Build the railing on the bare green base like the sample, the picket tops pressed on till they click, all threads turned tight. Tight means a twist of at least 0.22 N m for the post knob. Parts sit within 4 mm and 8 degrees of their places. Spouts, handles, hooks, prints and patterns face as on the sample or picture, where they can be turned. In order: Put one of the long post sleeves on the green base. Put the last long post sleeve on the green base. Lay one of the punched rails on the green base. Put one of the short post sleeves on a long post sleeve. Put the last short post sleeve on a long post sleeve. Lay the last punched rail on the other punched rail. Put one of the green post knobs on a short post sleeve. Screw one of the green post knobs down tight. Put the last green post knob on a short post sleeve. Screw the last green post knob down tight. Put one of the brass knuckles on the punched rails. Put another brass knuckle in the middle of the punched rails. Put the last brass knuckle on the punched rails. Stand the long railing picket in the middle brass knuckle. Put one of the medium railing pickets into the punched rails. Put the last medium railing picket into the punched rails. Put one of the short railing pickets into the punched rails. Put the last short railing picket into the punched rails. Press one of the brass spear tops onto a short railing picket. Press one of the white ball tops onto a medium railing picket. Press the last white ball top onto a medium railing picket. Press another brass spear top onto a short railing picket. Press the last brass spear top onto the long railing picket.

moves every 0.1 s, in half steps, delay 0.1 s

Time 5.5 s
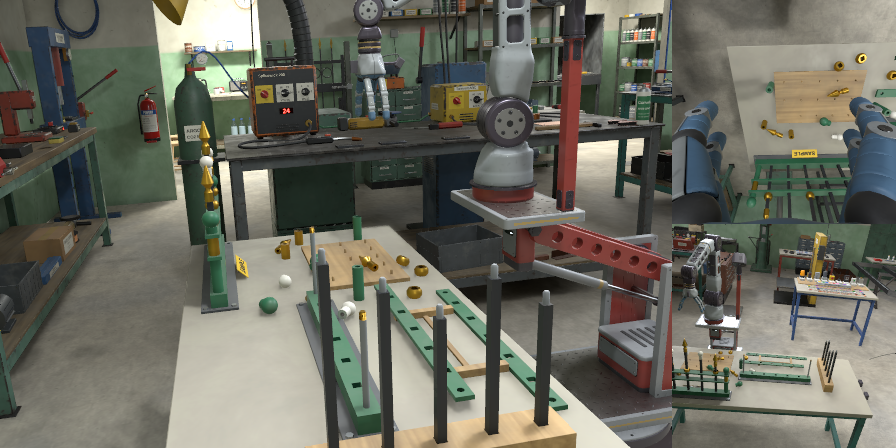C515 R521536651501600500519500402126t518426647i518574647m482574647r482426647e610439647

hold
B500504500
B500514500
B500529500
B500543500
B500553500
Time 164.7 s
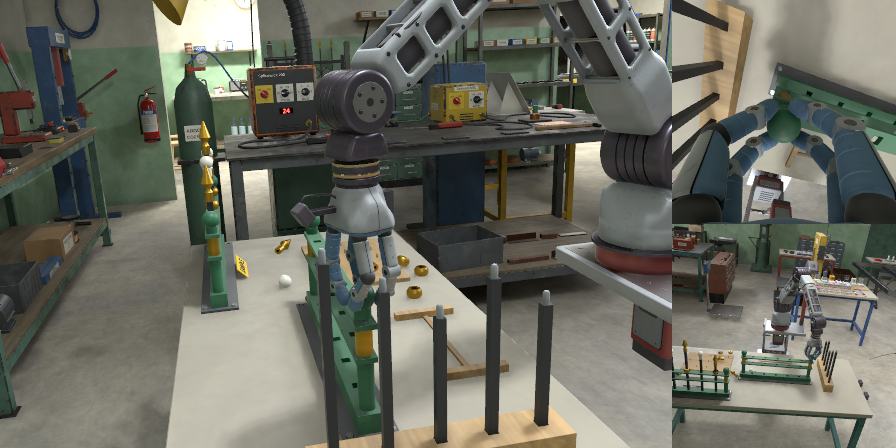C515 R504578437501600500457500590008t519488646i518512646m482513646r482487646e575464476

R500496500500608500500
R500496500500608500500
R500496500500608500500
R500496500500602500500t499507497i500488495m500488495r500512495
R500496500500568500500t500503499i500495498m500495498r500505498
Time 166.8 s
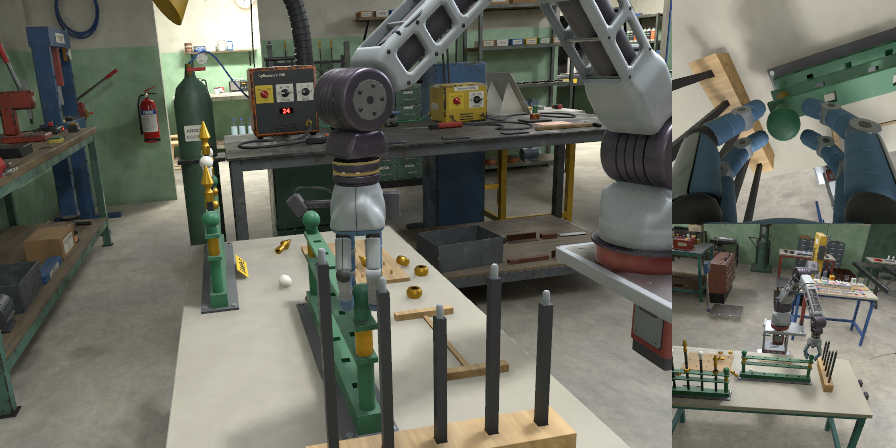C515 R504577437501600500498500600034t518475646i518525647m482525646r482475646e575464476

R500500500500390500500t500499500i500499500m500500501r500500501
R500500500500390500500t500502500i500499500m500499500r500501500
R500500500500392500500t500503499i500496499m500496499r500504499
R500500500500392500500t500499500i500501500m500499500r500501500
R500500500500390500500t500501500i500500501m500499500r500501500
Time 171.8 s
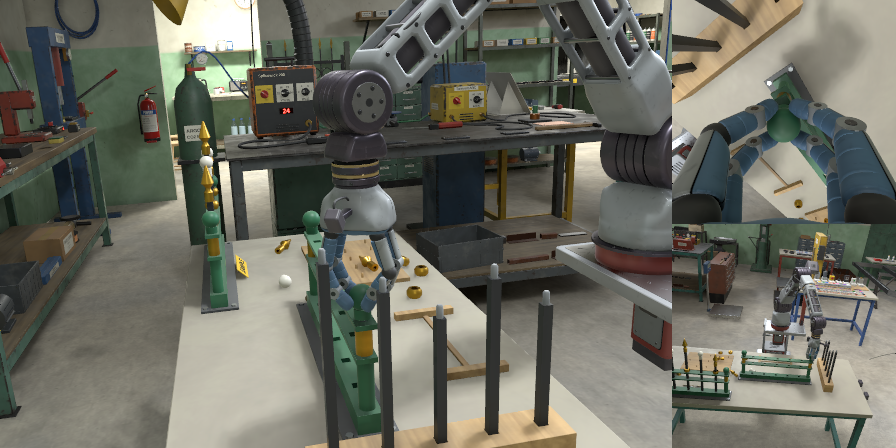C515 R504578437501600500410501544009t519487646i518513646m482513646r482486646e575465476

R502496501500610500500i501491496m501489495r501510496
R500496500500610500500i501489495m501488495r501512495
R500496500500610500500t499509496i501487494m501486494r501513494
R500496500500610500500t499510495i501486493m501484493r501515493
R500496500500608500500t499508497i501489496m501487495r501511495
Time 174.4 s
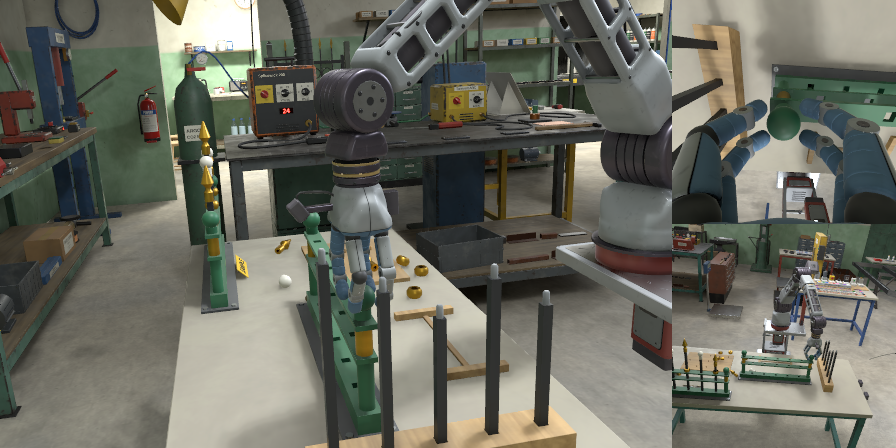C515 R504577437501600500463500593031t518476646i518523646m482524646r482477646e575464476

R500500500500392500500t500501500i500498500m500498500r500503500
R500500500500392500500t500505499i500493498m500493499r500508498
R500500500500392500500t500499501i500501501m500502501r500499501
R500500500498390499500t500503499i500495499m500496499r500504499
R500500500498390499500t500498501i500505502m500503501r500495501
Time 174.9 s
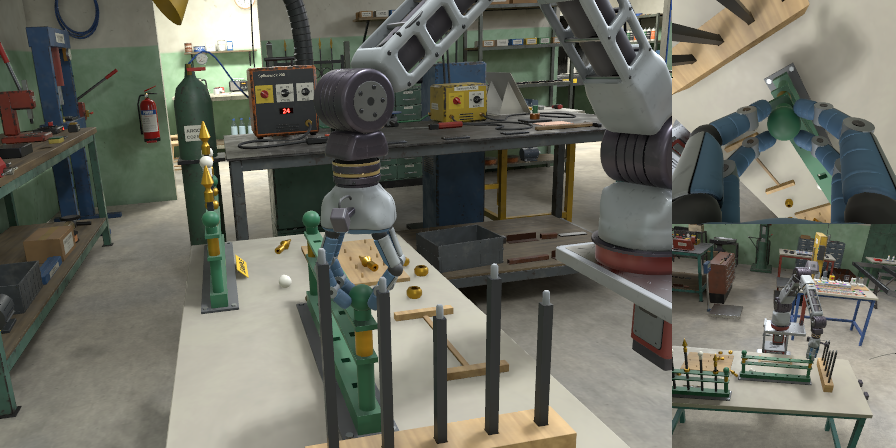C515 R504577437501600501402501517023t518480646i518518646m482519646r482482646e575464476

R500500500500392500500i500503501m500502501
R500500500500392500500r500496501
R500500500500390500500
R500500500500390500500
R500500500500392500500
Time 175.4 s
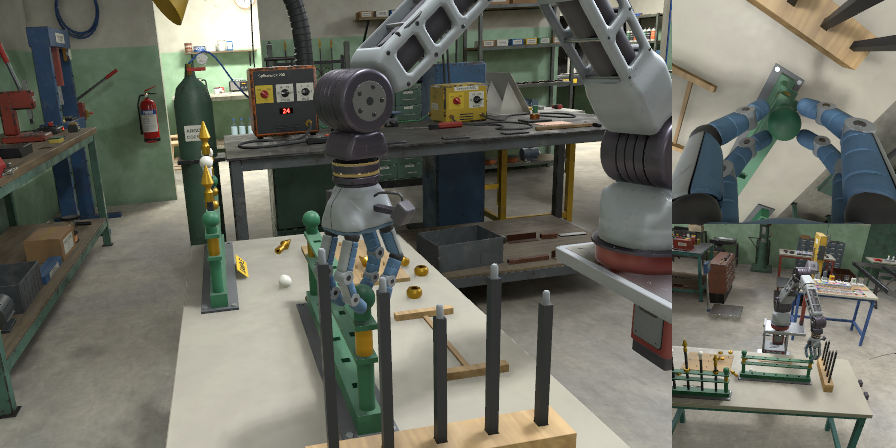C515 R504577437501600500434501425026t518479646i518521647m482521647r482479647e575464476

R500500500500392500500
R500500500500392500500
R500500500500390500500
R500500500500390500500
R500500500500392500500
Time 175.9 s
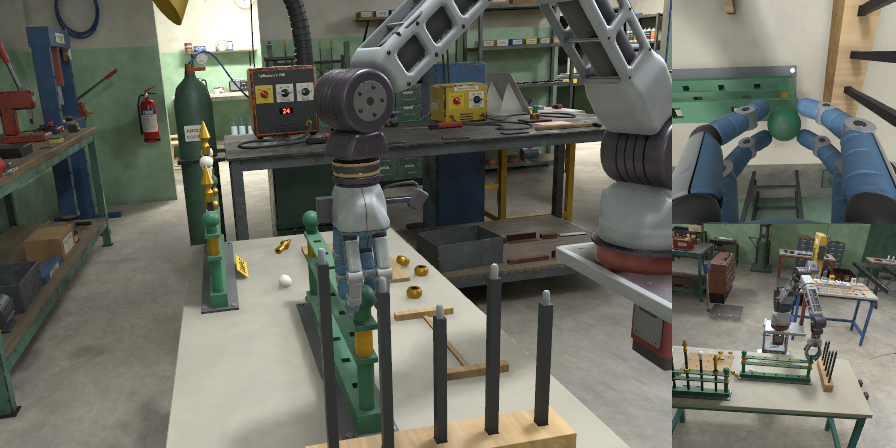C515 R504577437501600501529500404026t518479646i518521647m482521647r482479647e575464476

R500500500500392500500
R500500500500390500500
R500500500500390500500
R500500500500392500500
R500500500500392500500
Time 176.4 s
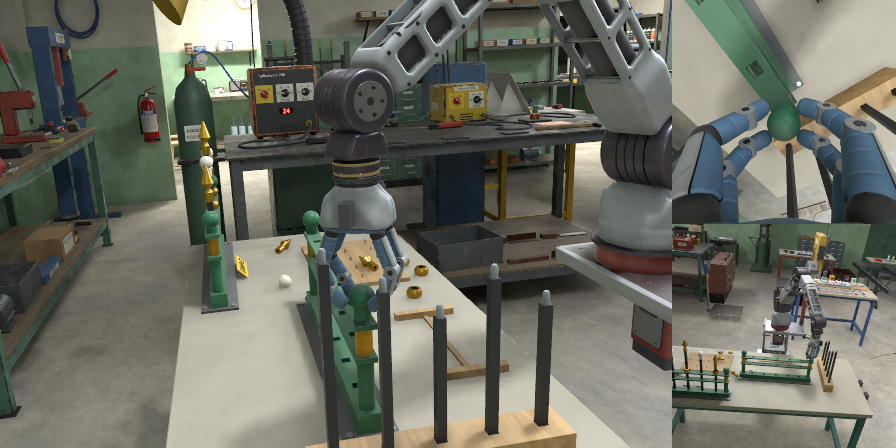C515 R504577437501600501597499474026t518479646i518521647m482521647r482479647e575464476

R500500500500414500500t500503500i500496500m500496500r500504500
R500502500500456500500t500505500i500495500m500495500r500505500
R500502500500486500500i500495500m500495500r500505500
R500502500t500505500i500495500m500495500r500505500
Rt500505500i500495500m500495500r500505500
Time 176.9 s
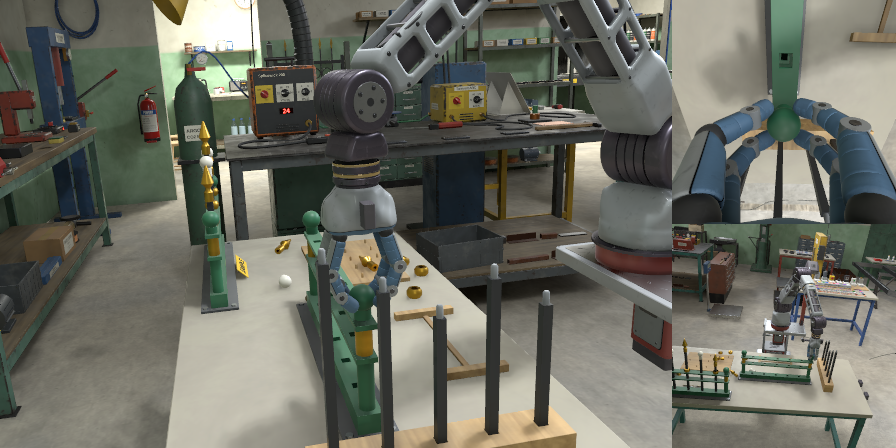C515 R504578437501600501597499524017t518483647i518517647m482517647r482483647e575464476

Rt501500500i500495500m500498500r500501500
Rt500502499i500496498m500496498r500504498
R500500500500526500500t500507497i500490496m500490496r500511496
R500500500500568500500t499511495i500485493m500484493r500517493
R500500500500598500500t500511495i500485493m500484493r500517493
R500498500500608500500t500510496
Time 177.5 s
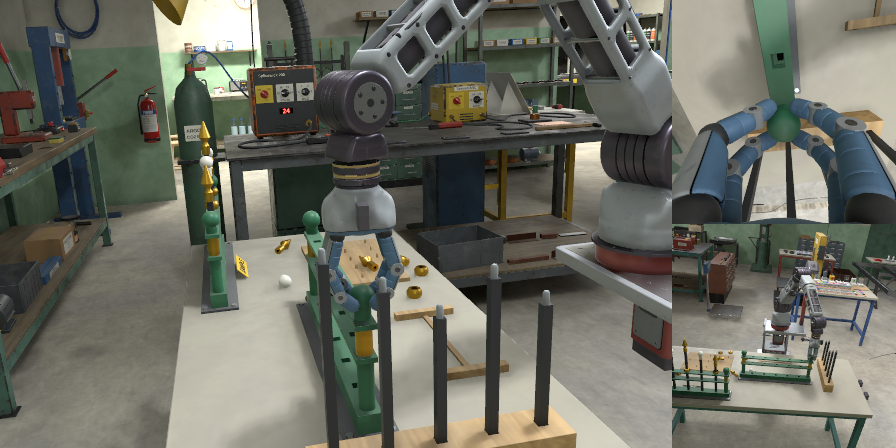C515 R504578437501600501600499501010t519486646i518513646m482514646r482486646e575464476

R500498500500610500500
R500498500500610500500
R500498500500610500500
R500498500500610500500
R500498500500608500500
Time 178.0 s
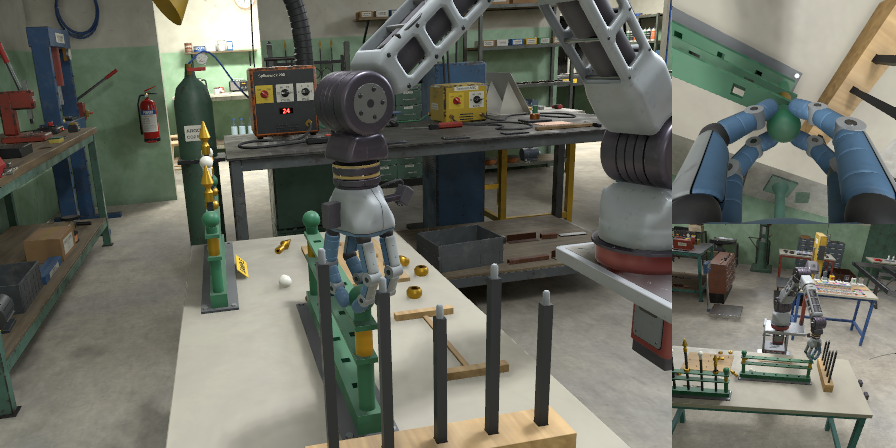C515 R504578437501600500553500415009t519487645i518512646m482513646r482487646e575464476

R500498500500608500500
R500498500500610500500
R500498500500610500500
R500498500500610500500
R500498500500610500500
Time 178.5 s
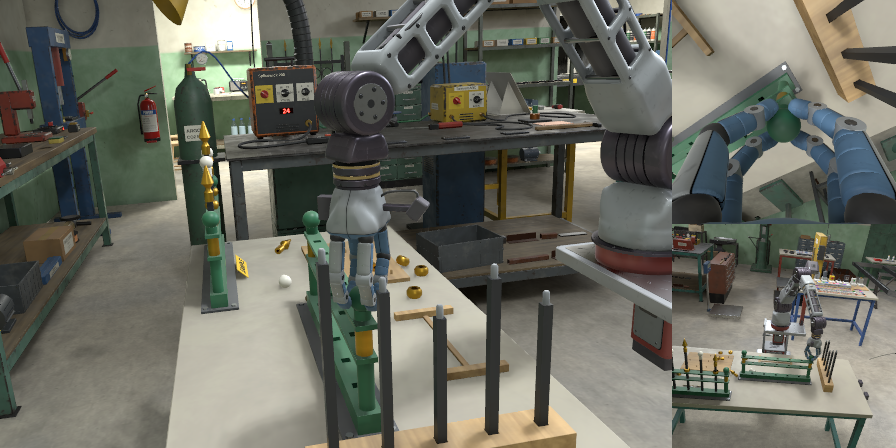C515 R504578437501600500456501410009t519487645i518512646m482513646r482487646e575464475

R500498500500610500500
R500498500500610500500
R500496500500610500500
R502496501500610500500
R502498501500610500500
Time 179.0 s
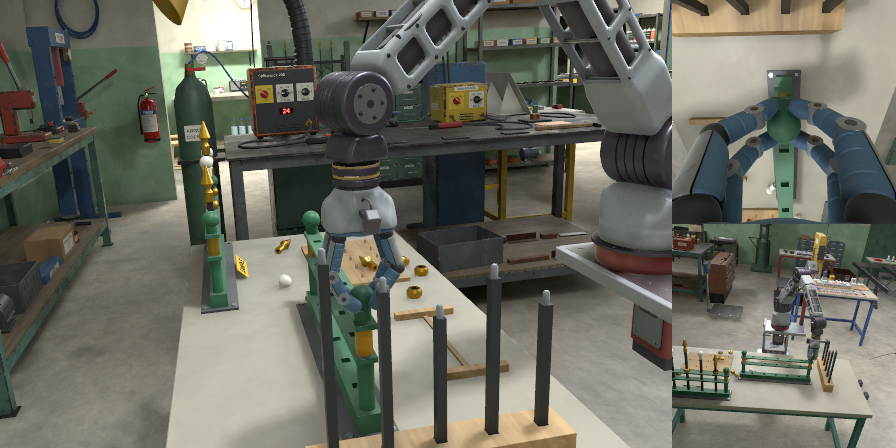C515 R504578437501600501400501490009t519487645i518512646m482513646r482487646e575465475

R500496500500608500500
R500496500500608500500
R500496500500610500500
R500496500500610500500
R500496500500610500500
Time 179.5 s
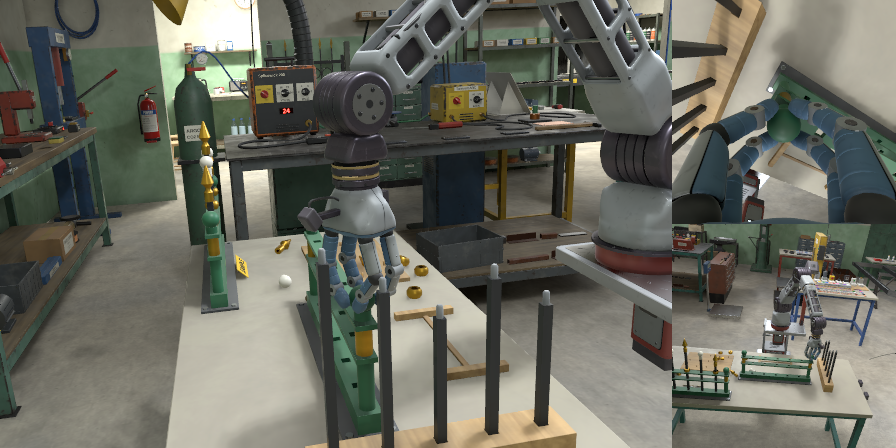C515 R504578437501600501439500580009t519488645i518513646m482513646r482487646e575465475

R500496500500610500500
R500496500500610500500
R500496500500610500500
R500496500500610500500
R500496500502586501500t499504498i501492497m501492497r501508497
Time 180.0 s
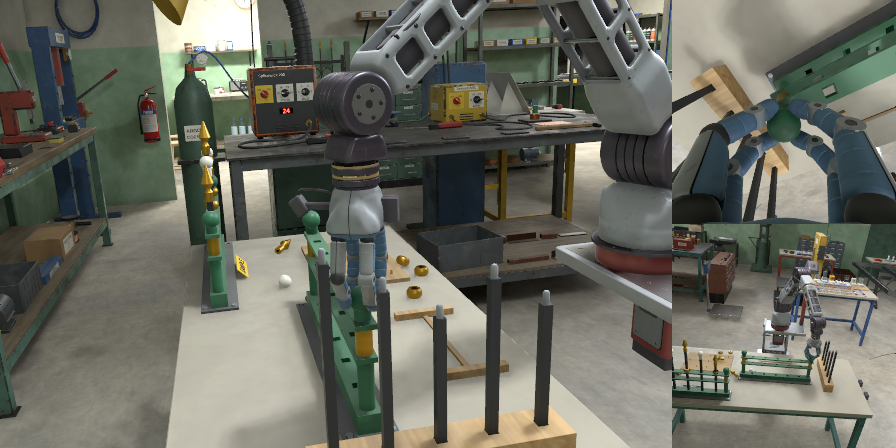C515 R504578437501600500536500593009t519488645i518513646m482513646r482487646e575465476

R500496500502544501500t500499500i500499500m500499500r500501500
R500496500500514500500i500501500m500501500r500499500
hold
Rt500500499i500501499m500500499r500499499
Rt500499499m500501499
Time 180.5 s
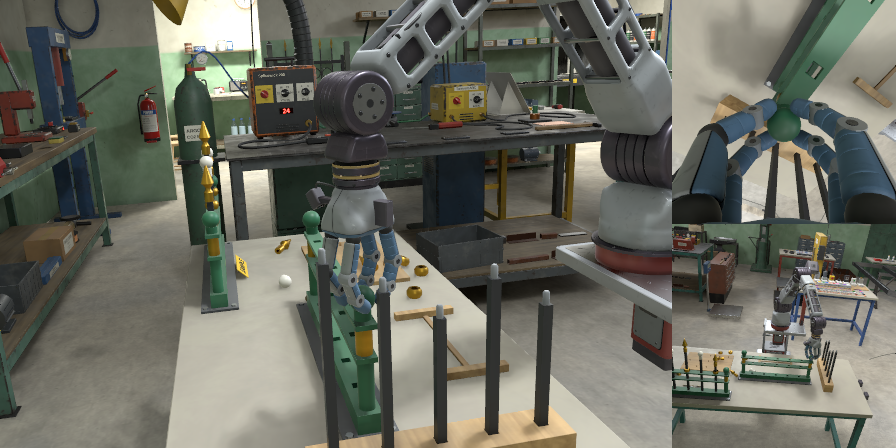C515 R504578437501600500570499571012t519486646i518514646m482515646r482485647e575464476

Rt500495500i500505500m500505500r500495500
Rt499489501i500510500m500510500r500490500
R500500500500498500500t499489501i500512500m500511500r500489500
R500500500500496500500t499494501i500507500m500506500r500493500
Ri500502500r500498500
R502500501500480500500m500499500
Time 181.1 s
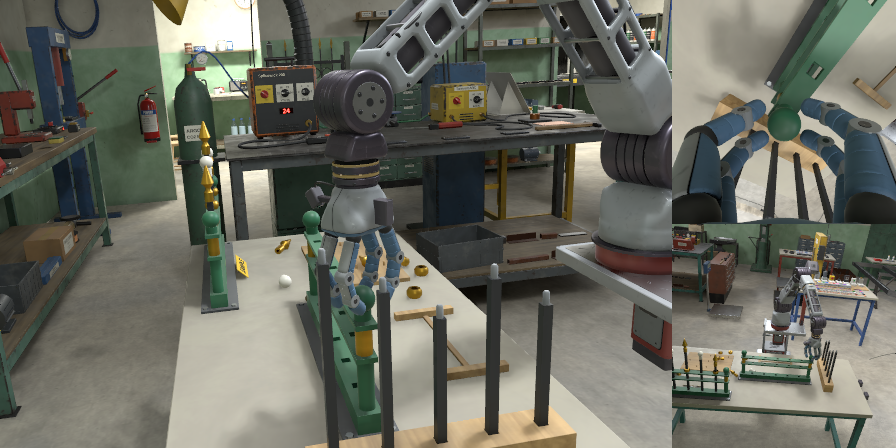C515 R504578437501600500569499572035t518474646i518526646m482526646r482474646e575464476

R500502500500440500500
R500500500500406500500
R500500500500394500500
R500500500500392500500t500503500i500498500m500498500r500502500
R500500500500390500500t500501500i500499500m500499500r500501500
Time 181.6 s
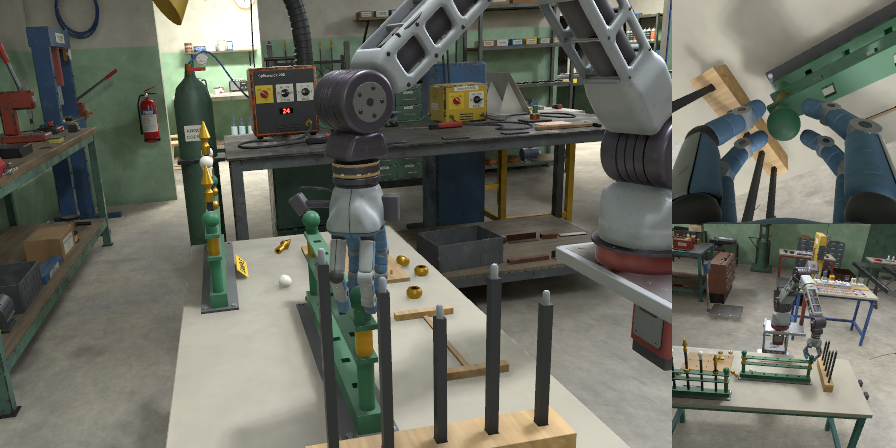C515 R504578437501600500516500599034t518475647i518525646m482525646r482474646e575464476

R500500500500390500500t500505499i500494499m500494499r500506499
R500500500500392500500t500502500i500499500m500499500r500501500
R500500500500392500500i500499500m500499500r500501500
R500500500500392500500t500505499i500493499m500494499r500507499
R500500500500390500500t501500500i500500501m500500501r500501501
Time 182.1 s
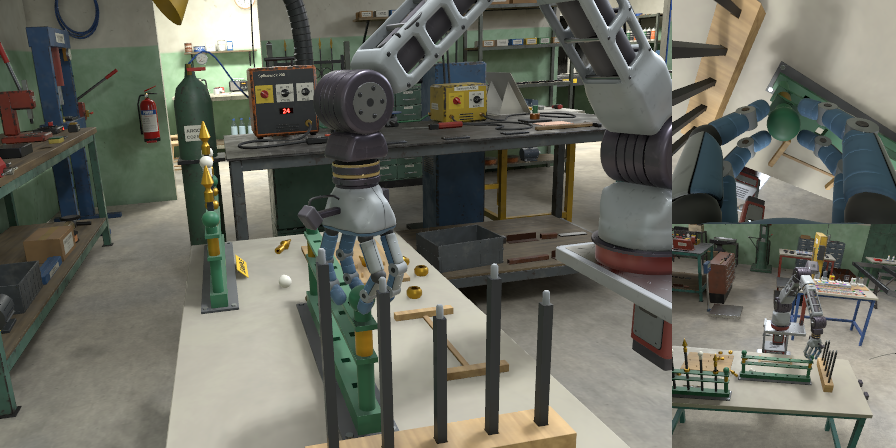C515 R504578437501600501425500566027t518479646i518522646m482522646r482478646e575464476

R500500500498390499500t500499500
R500500500498392499500i500503501
R500500500500392500500
R500500500500390500500
R500500500500390500500
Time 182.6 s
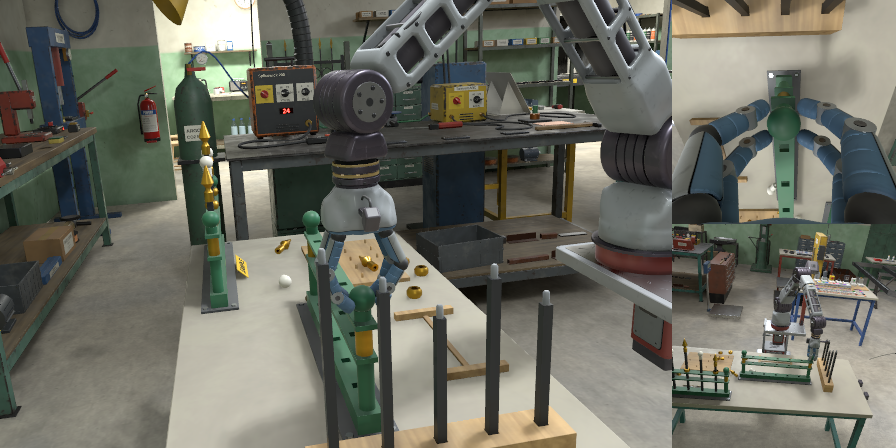C515 R504578437501600500404501471026t518479646i518521647m482522647r482479647e575464476

R500500500500392500500
R500500500500392500500
R500500500500392500500
R500500500500392500500
R500500500500390500500
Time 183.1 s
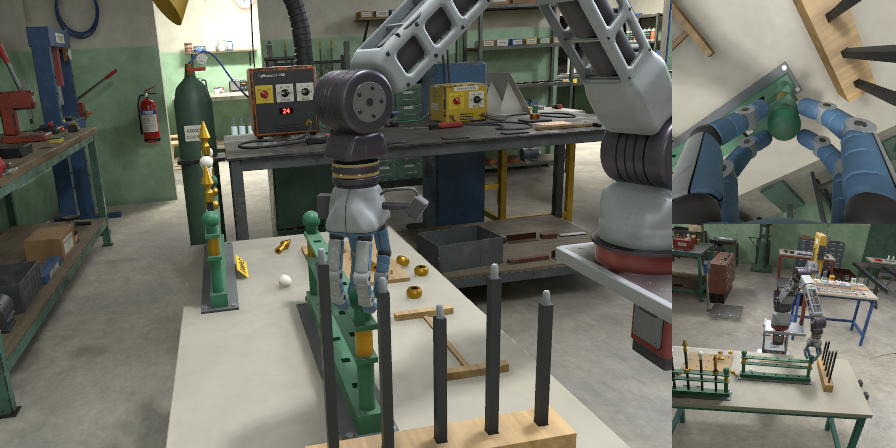C515 R504578437501600500474501403027t518479646i518522647m482522647r482479647e575464476

R500500500500390500500
R500500500500392500500
R500500500500392500500
R500500500500390500500
R500500500500390500500
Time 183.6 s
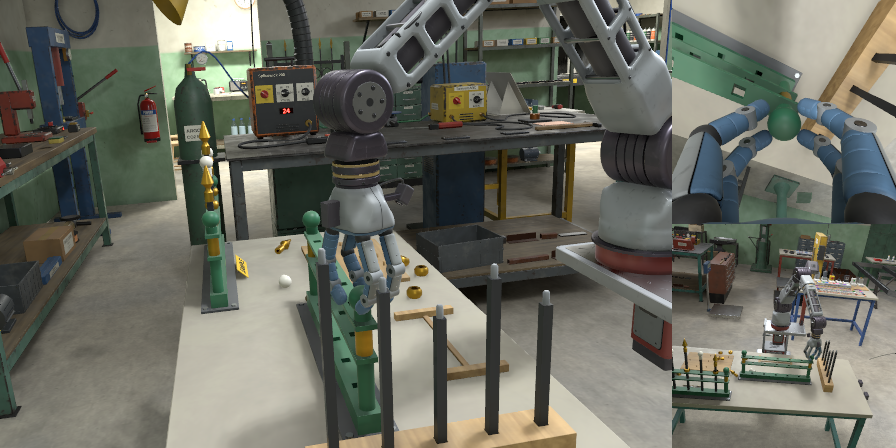C515 R504578437501600501569500427027t518479646i518522647m482522647r482479647e575464476

R500500500500392500500
R500500500500392500500
R500502500500408500500t500502500i500497500m500497500r500503500
R500502500498446499500t500504500i500495500m500495500r500506500
R500502500t500504500i500495500m500495500
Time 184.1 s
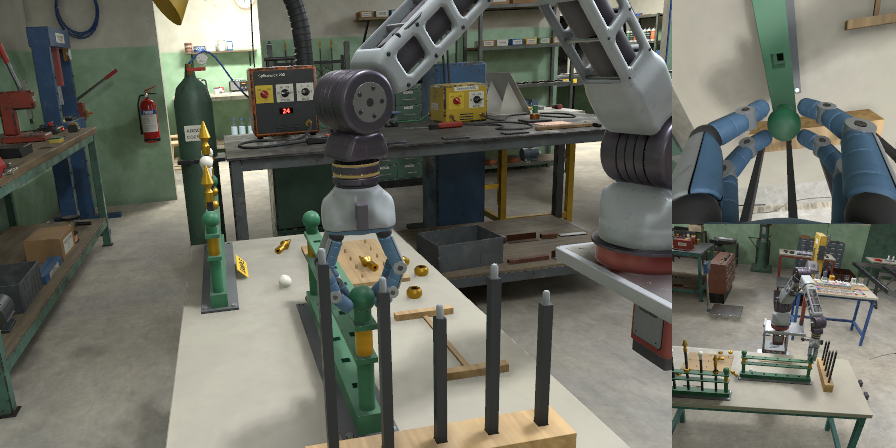C515 R504578437501600501599499515026t518479646i518521647m482521647r482479647e575465475

Rt500504500i500495500m500495500r500506500
Rt500504501i500495500m500495500r500506500
Rt500504501i500495500m500495500r500501500
Rt500501500i500498499m500497499r500504499
R500502500500516500500t500505497i500492496m500491496r500510495
